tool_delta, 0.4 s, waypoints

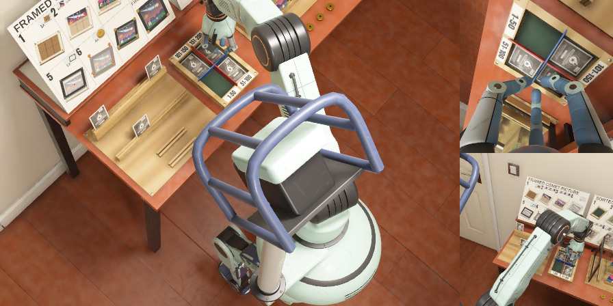R 135 1594 899, 15 98 -13, -73 20 65, 17, tips 0 -17 146, 14 9 146, -14 8 146. Base. Camera 1675, 9 94 34, 99 -10 0

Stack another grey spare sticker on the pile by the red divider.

R579531427502501500499t500500500i500499500m500500500 B500500500
